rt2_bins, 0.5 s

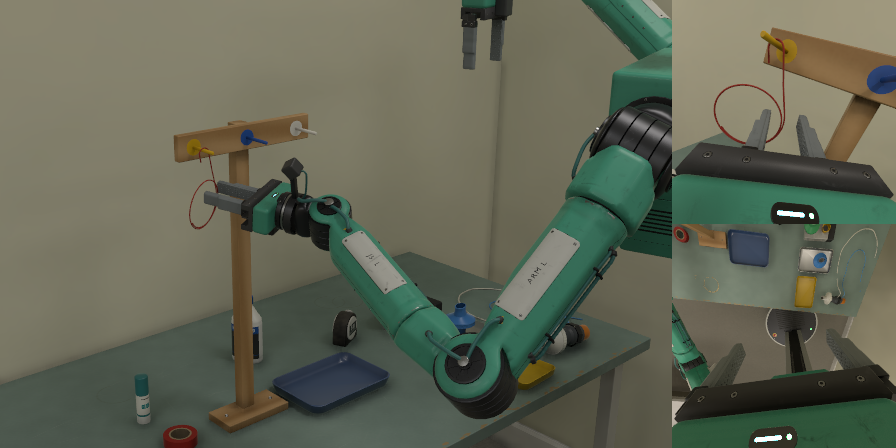R 425 12 669, 0 0 -100, 0 -100 0, 110. L 724 411 465, 98 17 13, 15 -98 14, 36. Camera -249 1615 924, 50 -81 -32, -85 -52 1

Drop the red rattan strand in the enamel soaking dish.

0 128 128 128 128 128 128 0 128 128 128 128 128 128 255
